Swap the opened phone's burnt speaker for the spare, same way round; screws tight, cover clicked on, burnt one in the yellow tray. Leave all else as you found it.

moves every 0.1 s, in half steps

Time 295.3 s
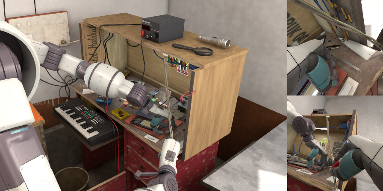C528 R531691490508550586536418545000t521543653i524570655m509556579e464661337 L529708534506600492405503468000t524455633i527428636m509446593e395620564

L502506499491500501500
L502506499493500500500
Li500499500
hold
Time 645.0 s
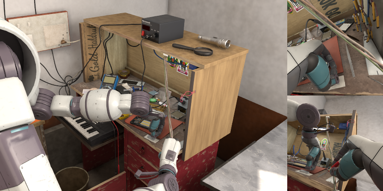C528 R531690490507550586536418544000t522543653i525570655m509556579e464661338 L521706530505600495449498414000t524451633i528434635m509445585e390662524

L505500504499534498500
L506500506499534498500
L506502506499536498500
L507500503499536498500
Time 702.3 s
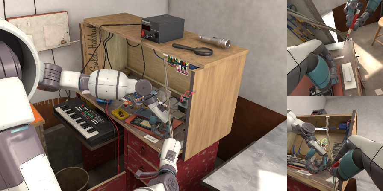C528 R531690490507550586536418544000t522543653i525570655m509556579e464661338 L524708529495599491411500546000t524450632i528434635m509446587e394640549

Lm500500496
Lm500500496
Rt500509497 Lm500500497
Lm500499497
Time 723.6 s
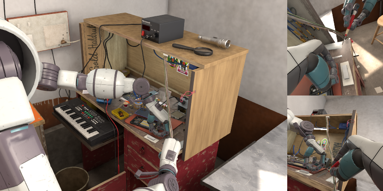C528 R531690490507550586536418544000t522543653i525570655m509556579e464661338 L521707530496600492412500547000t524450633i528433635m509445585e391641551

hold
L501502502
hold
L500502500
L500502500
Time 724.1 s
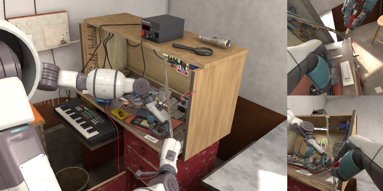C528 R531690490507550586536418544000t522543653i525570655m509556579e464661338 L521707530496600492412500547000t524450633i528433635m509445585e391641550

hold
hold
hold
L501500502
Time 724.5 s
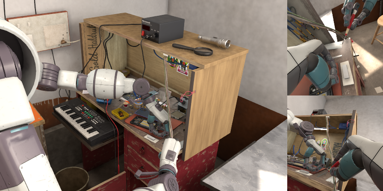C528 R531690490507550586536418544000t522543653i525570655m509556579e464661338 L521707530496600492412500547000t524450633i528433635m509445585e391641550

L502500503
L502500503
L502500503
hold
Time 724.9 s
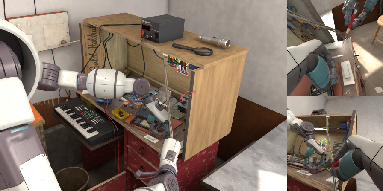C528 R531690490507550586536418544000t522543653i525570655m509556579e464661338 L522707531496600492412500547000t524450633i528433635m509445585e391641550

L501500502
Rt501508498i501491497 L501500502
hold
hold
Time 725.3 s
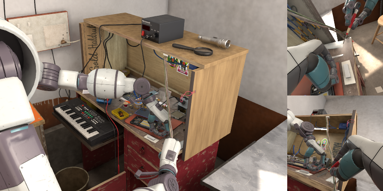C528 R531690490507550586536418544000t522543653i524570655m509556579e464661338 L522707531496600492412500547000t524450633i528433635m509445585e391640550

hold
hold
hold
hold
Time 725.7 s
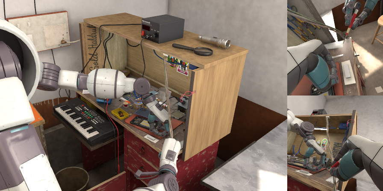C528 R531690490507550586536418544000t522543653i524570655m509556579e464661338 L522707531496600492412500547000t524450633i528433635m509445585e391640550

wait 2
L500498500
L500496500
hold
L504496502
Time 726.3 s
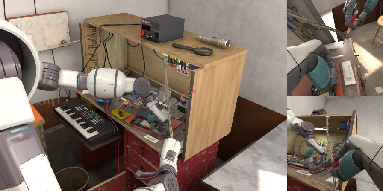C528 R531690490507550586536418544000t522543653i524570655m509556579e464661338 L522706531496600492412500547000t524450633i528433635m509445585e391640551

L505494504
L507494507
L509498511
L512498511
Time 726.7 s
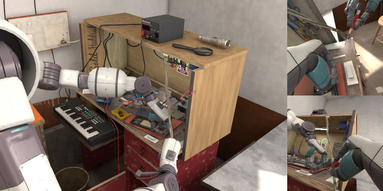C528 R531690490507550586536418544000t522543653i524570655m509556579e464661338 L523706532496600492412500547000t524450633i528433635m509445585e393640550

L512498511
hold
hold
hold
hold
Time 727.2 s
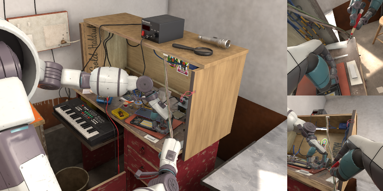C528 R531690490507550586536418544000t522543653i524570655m509556579e464661338 L525705534496600492412500547000t524450633i528433635m509445585e394639550

hold
L495500496
L491502489
L489502486
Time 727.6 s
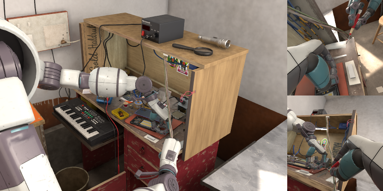C528 R531690490507550586536418544000t522543653i524570655m509556579e464661338 L524706533496600493412500547000t524450633i528433635m509445585e393639550

L487502484
L489502486
L490504488
L496504493
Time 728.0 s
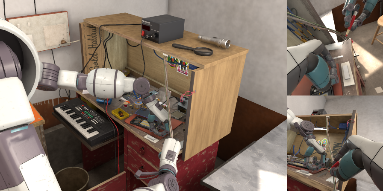C528 R531690490507550586536418544000t522543653i524570655m509556579e464661338 L521706530496600493412500547000t524450633i528433635m509445585e391641550

hold
L500502500
L500502500
hold
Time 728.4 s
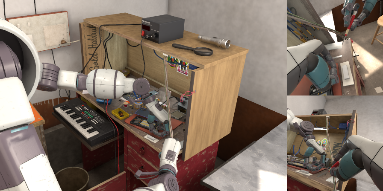C528 R531690490507550586536418544000t522543653i524570655m509556579e464661338 L521707530496600492412500547000t524450633i528433635m509445585e391641550

hold
L501500502
hold
hold
L500502500
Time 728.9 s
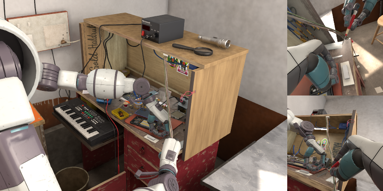C528 R531690490507550586536418544000t522543653i524570655m509556579e464661338 L522707530496600492412500547000t524450633i528433635m509445585e391641550

Le501496504
hold
L500500500
hold
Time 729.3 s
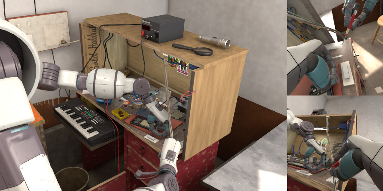C528 R531690490507550586536418544000t522543653i524570655m509556579e464661338 L522707530496600492412500547000t524450633i528433635m509445585e391640551

hold
hold
hold
hold
hold
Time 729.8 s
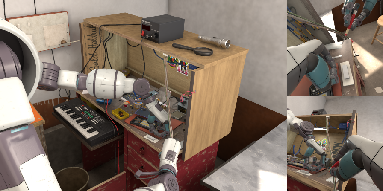C528 R531690490507550586536418544000t522543653i524570655m509556579e464661338 L522707530496600492412500547000t524450633i528433635m509445585e391640551

L500502500
hold
hold
hold
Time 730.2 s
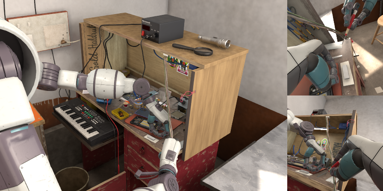C528 R531690490507550586536418544000t522543653i524570655m509556579e464661338 L522707530496600492412500547000t524450633i528433635m509445585e391640551

hold
hold
hold
L501500502
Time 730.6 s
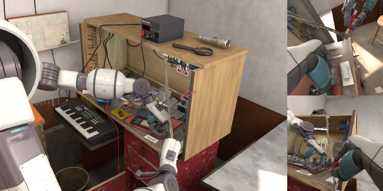C528 R531690490507550586536418544000t522543653i524570655m509556579e464661338 L522707530496600492412500547000t524450633i528433635m509445585e391640551

hold
hold
hold
hold
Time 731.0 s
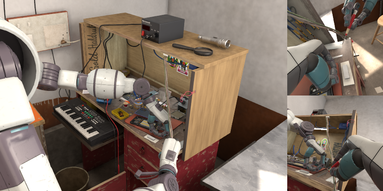C528 R531690490507550586536418544000t522543653i524570655m509556579e464661338 L522707530496600492412500547000t524450633i528433635m509445585e391640551

hold
L501502502
hold
L502502503
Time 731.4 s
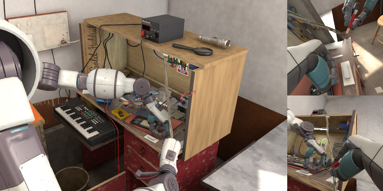C528 R531690490507550586536418544000t522543653i524570655m509556579e464661338 L522707530496600492412500547000t524450633i528433635m509445585e391640551

Li500501500
L501500502
hold
hold
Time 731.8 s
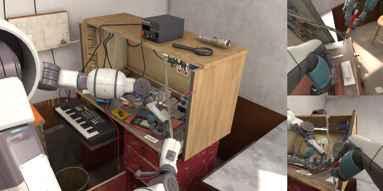C528 R531690490507550586536418544000t522543653i524570655m509556579e464661338 L522707531496600492412500547000t524450633i528433635m509445585e391640551

hold
hold
L501502502
L502502503
L502502503
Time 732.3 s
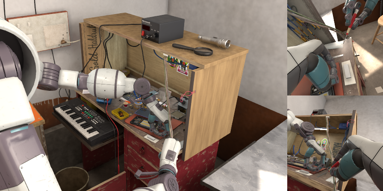C528 R531690490507550586536418544000t522543653i524570655m509556579e464661338 L522707531496600492412500547000t524450633i528433635m509445585e392640551

L502502503
Lt500499499
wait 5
L500500500
L500498500
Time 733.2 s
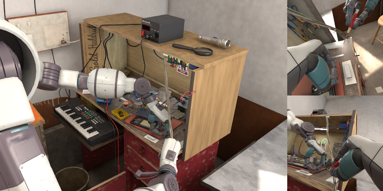C528 R531690490507550586536418544000t522543653i524570655m509556579e464661338 L522707531496600492412500547000t524450633i528433635m509445585e392640551

hold
L501496502
L504494502
L505494504
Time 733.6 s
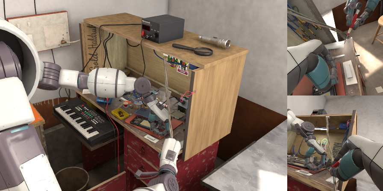C528 R531690490507550586536418544000t522543653i524570655m509556579e464661338 L523706532496600492412500547000t524450633i528433635m509445585e392640551

L507496507
L509496511
L510496512
L509496511
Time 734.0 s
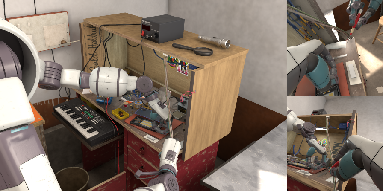C528 R531690490507550586536418544000t522543653i524570655m509556579e464661338 L525706534495600492412500547000t524450633i528433635m509445585e394639551

Li500502499
L502498503
hold
hold
L500488500500498500500t501498500
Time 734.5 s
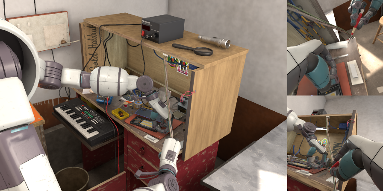C528 R531690490507550586536418544000t522543653i524570655m509556579e464661338 L525705534496600492412500547000t524451633i528434635m509445585e395638551

L500476500499498496500
L501470497494496487500
L497474495490492480500
L497478495489490476500
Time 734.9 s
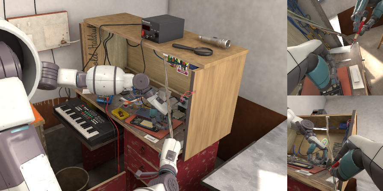C528 R531690490507550586536418544000t522543653i524570655m509556579e464661338 L525700534503599489410508544000t524450633i528434635m509445585e390640552

L498478497489492476500t500499499i500501499
L499486496492496484500
hold
hold
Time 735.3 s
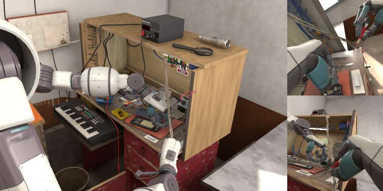C528 R531690490507550586536418544000t522543653i524570655m509556579e464661338 L526697533515598484410520539000t524450633i528433635m509445585e384644551

hold
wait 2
Lt503498500i500497502m500501502
Lt526487501i497476512m499501520
Lt548469494i498432511m497470560
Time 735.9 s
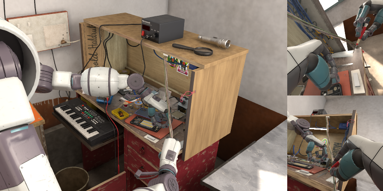C528 R531690490507550586536418544000t522543653i524570655m509556579e464661338 L526697533515598484410520539000t532447634i527426640m509447591e384644551

Lt551453479i508405488m496405562
Lt531446465i511422473m499368515
Lt500449463i511461475m501400479
Lt489468475i505487487m501458474
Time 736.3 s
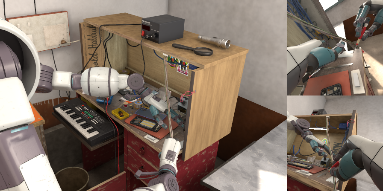C528 R531690490507550586536418544000t522543653i524570655m509556579e464661338 L526697533515598484410520539041t585386601i535327625m506321637e384644551

Lt491488490i501500501m500493493
Lt497508507i492528523m499526517
Lt495525515i488568537m499584523
Lt483543516i491599526m501620483
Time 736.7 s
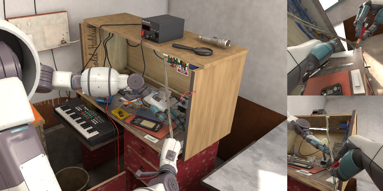C528 R531690490507550586536418544000t522543653i524570655m509556579e464661338 L526697533515598484410520539010t572383601i529355647m505351651e384644551

Lt468552504i497580509m503595448
Lt465546494i500543497m502543448
Lt475530492i501514497m501509476
Lt487514496i500502500m501503491
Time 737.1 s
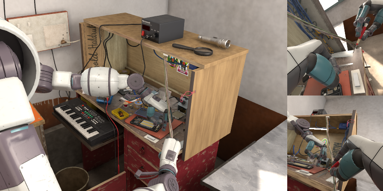C528 R531690490507550586536418544000t522543653i524570655m509556579e464661338 L526697533515598484410520539000t536441603i525433655m508445599e384644551

Lt496502497i500502500m500500494
L496504498t497502498i501506498
L488508493i500504499
L483512489i501504499
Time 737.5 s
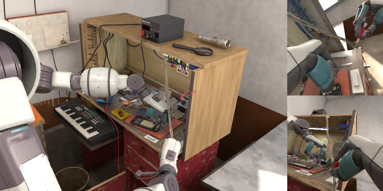C528 R531690490507550586536418544000t522543653i524570655m509556579e464661338 L525698532515598484410520539000t530445600i526438654m508445593e383644551

L483512489
L485512491
L486512490
L490510492
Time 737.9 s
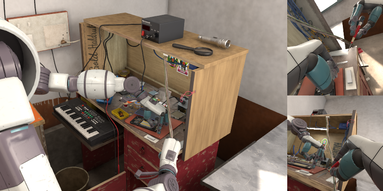C528 R531690490507550586536418544000t522543653i524570655m509556579e464661338 L521700530515598484410520539000t529445600i526439654m508445593e379646551

L495508496
L498506501
L500506500
Rt500509498
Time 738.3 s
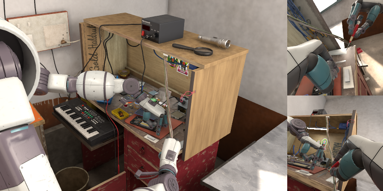C528 R531690490507550586536418544000t522543653i524570655m509556579e464661338 L521701530515598484410520539000t529445600i526439654m508445593e379646550

hold
hold
hold
L506500501
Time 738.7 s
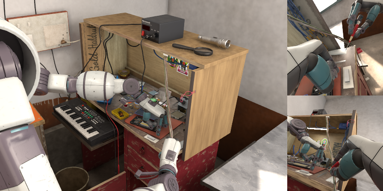C528 R531690490507550586536418544000t521543653i524570655m509556579e464661338 L521702530515598484410520539000t529445600i526439654m508445593e379646550

L509500503
L510500501
L508500497
hold
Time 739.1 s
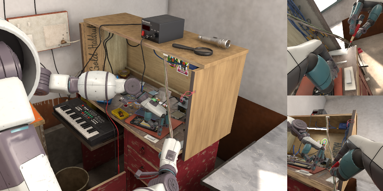C528 R531690490507550586536418544000t521543653i524570655m509556579e464661338 L523702530515598484410520539000t529445600i526439654m508445593e381646550

hold
hold
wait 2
L500502500
hold
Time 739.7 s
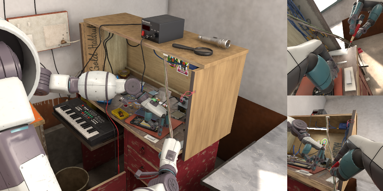C528 R531690490507550586536418544000t521543653i524570655m509556579e464661338 L523702530515598484410520539000t529445600i526439654m508445593e381646550

L500504500
hold
hold
hold
hold
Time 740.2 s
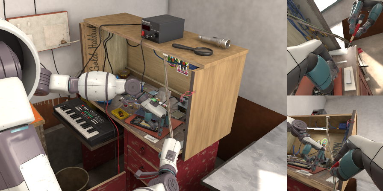C528 R531690490507550586536418544000t521543653i524570655m509556579e464661338 L523702530515598484410520539000t529445600i526439654m508445593e381646550

hold
hold
Rt502509497
L500502500
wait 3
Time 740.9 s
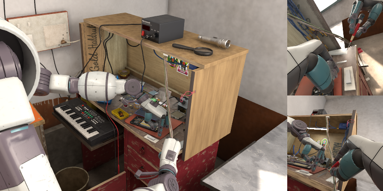C528 R531690490507550586536418544000t521543653i524570655m509556579e464661338 L523702530515598484410520539000t529445600i526439654m508445593e381646550

hold
hold
Li499502499
hold
hold
